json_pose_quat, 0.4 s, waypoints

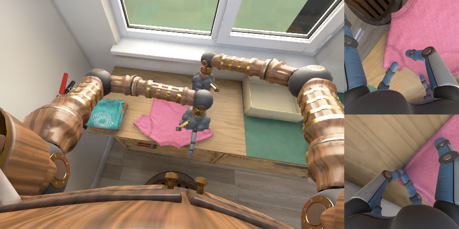R 731 -80 871, 0 0 -100, 0 100 0, 0, tips 0 -8 181, 115 0 177, 0 10 179, -115 0 177. L 445 -52 923, 0 1 -100, 0 100 1, 36, tips 0 28 179, 146 0 158, 0 -28 179, -146 0 157. Base. Camera 103 10 1705, 46 7 -88, 15 -99 0
{"right": {"position": [0.731, -0.080, 0.871], "rotation": [0.001, -0.001, -1.000, 0.001], "gripper": 0.000, "thumb": [0.000, -0.008, 0.181], "index": [0.115, 0.000, 0.177], "middle": [0.000, 0.010, 0.179], "ring": [-0.115, 0.000, 0.177]}, "left": {"position": [0.445, -0.052, 0.923], "rotation": [0.001, -0.001, -1.000, -0.007], "gripper": 0.036, "thumb": [0.000, 0.028, 0.179], "index": [0.146, 0.000, 0.158], "middle": [0.000, -0.028, 0.179], "ring": [-0.146, 0.000, 0.157]}, "base": [0.000, 0.000, 0.000]}

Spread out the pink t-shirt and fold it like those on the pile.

{"right": {"position": [0.730, -0.080, 0.870], "thumb": [0.000, 0.023, 0.159], "middle": [0.000, -0.029, 0.150]}, "left": {"position": [0.450, -0.130, 0.904], "rotation": [-0.002, -0.002, -1.000, -0.003], "middle": [0.000, -0.027, 0.179], "ring": [-0.146, 0.000, 0.158]}}
